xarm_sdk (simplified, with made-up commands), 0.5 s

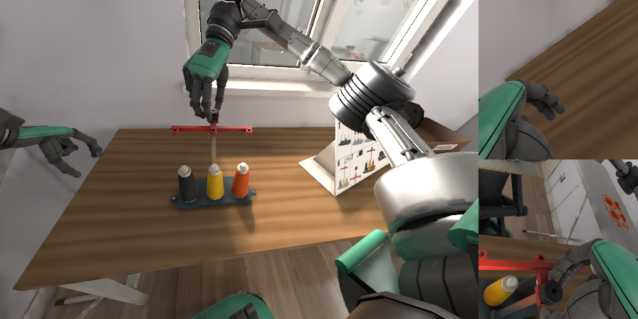R 504 -160 291, 1 1 -100, -61 80 0, 35, tips 15 22 124, 24 73 126, 6 72 125, -10 40 66, -21 39 59. L 600 159 143, -11 -19 -98, -88 48 0, 58, tips 15 -10 125, 24 -83 126, 6 -83 126, -10 -40 66, -22 -40 59. Base. Head -28 34. Camera 163 -41 477, 61 -38 -69, -45 -89 9
right.set_servo_cartesian([504.4, -160.2, 291.3, 179.8, 0.6, -142.7])
right.set_gripper_position(314)
right.move_thumb(15.4, 21.9, 124.5)
right.move_index(23.7, 72.6, 125.9)
right.move_middle(6.5, 72.2, 125.1)
right.move_ring(-10.2, 40.2, 66.1)
right.move_little(-21.4, 39.5, 59.3)
left.set_servo_cartesian([600.1, 159.1, 142.8, 180.0, -12.8, -118.8])
left.set_gripper_position(510)
left.move_thumb(14.9, -10.1, 124.6)
left.move_index(24.3, -82.8, 125.6)
left.move_middle(6.2, -82.7, 125.7)
left.move_ring(-10.2, -40.0, 65.9)
left.move_little(-21.8, -39.5, 59.2)
base.move(0.0, 0.0, 0.0)
head.move(-27.5, 34.0)

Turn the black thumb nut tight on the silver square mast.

right.set_servo_cartesian([504.7, -161.0, 290.7, 180.3, 0.7, -143.3])
right.set_gripper_position(168)
right.move_thumb(15.4, 32.9, 124.4)
right.move_index(23.7, 65.6, 124.9)
right.move_middle(6.5, 61.2, 125.1)
right.move_ring(-10.3, 40.3, 65.5)
right.move_little(-21.1, 39.5, 59.4)
left.set_servo_cartesian([599.9, 158.9, 143.3, 180.0, -12.7, -118.9])
left.set_gripper_position(515)
left.move_thumb(15.2, -9.5, 124.6)
left.move_index(24.2, -82.7, 125.6)
left.move_middle(6.1, -82.5, 125.7)
left.move_ring(-10.2, -39.9, 65.9)
left.move_little(-21.5, -39.5, 58.9)
base.move(0.0, -0.1, 0.0)
